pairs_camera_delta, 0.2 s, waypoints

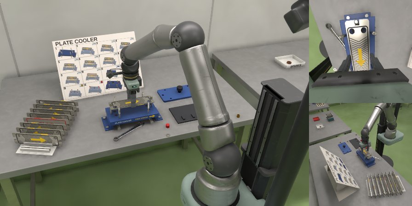R -103 -11 1330, -1 82 57, -31 -55 78, 57. Camera 856, 2 -82 -57

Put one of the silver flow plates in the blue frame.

position x=+0 y=+4 z=+3 grip=-10
